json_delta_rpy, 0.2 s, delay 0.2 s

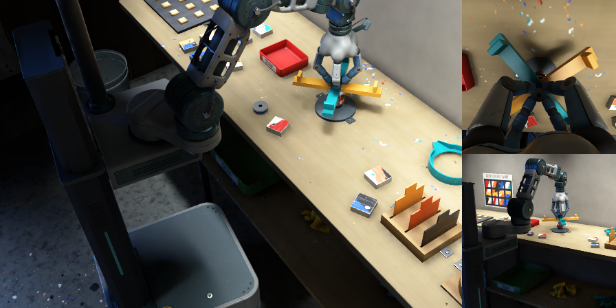R 573 -82 932, 0 0 -100, -55 -84 0, 23, tips 0 -21 156, 21 0 157, 0 21 157, -21 0 156. Base. Camera -104 -1188 1961, 21 67 -71, 92 -38 -9

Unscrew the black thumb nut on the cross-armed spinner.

{"arm": {"position": {"x": 0.1, "y": 0.0, "z": 0.1}, "rotation": {"roll": 0.0, "pitch": -0.2, "yaw": 25.0}, "grip": 0.05}}
